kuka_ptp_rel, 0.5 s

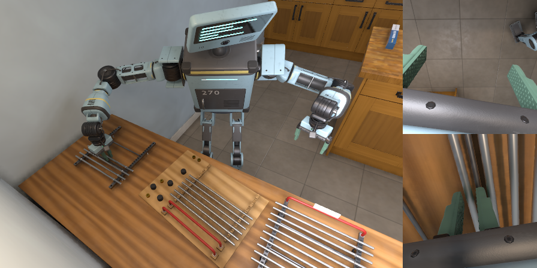R joints 107 86 -100 90 -91 72 -59, 405 -589 846, 0 0 -100, 89 -45 0, 18. L joints 65 71 -28 119 85 -110 -1, 399 402 980, -1 0 -100, -64 -76 1, 110. Torso joints 427. Base. Camera 1102 53 1754, -69 -12 -71, -10 99 -8

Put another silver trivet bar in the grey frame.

R: PTP_REL {A1 3.37, A2 0.77, A3 4.69, A4 3.95, A5 -0.32, A6 8.11, A7 3.08}
L: PTP_REL {A1 -0.03, A2 0.00, A3 -0.01, A4 -0.09, A5 -0.03, A6 0.03, A7 -0.09}
